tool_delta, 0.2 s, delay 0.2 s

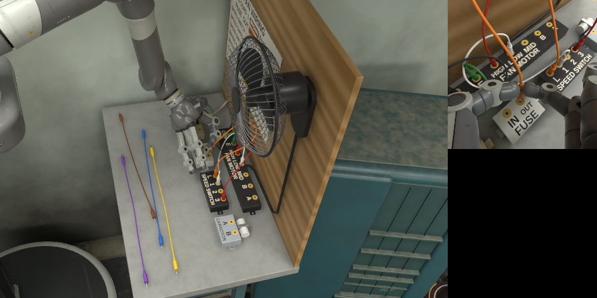R 43 1133 1072, 65 67 -37, -49 0 -87, 3, tips 0 -16 158, 30 101 174, 0 10 161, -30 95 176. Base. Camera 1211, 5 73 68, 100 -7 0

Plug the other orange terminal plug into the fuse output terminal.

R500500500500500500497t500508495i500505497m500487493r500497501 B500500500
